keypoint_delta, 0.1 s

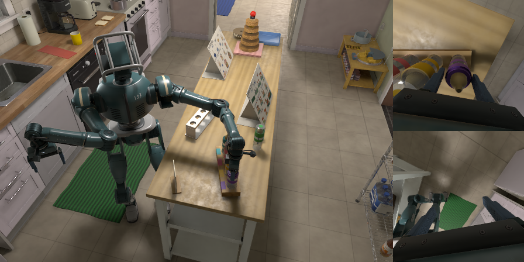R -682 1044 914, -1 100 0, -90 -1 -43, 110. L 183 1161 965, 0 100 0, -18 0 -98, 64. Base. Camera 1297, 0 67 74, 100 0 0

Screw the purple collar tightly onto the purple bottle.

R500500500 L501499500535501502462501499 B500500500
